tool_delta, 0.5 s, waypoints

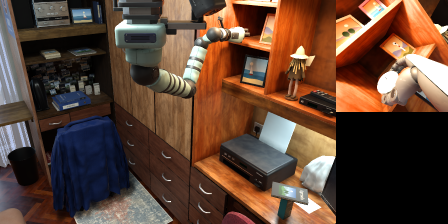R 397 279 1635, 27 14 95, 96 0 -27, 59, tips 14 7 124, 24 81 125, 5 81 125, -12 43 55, -28 40 51. Base. Camera 1146, 0 43 90, 100 0 0

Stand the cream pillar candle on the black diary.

R442504408493507501485t504531496i499484498m500485497r500500500l500500500 B500500500
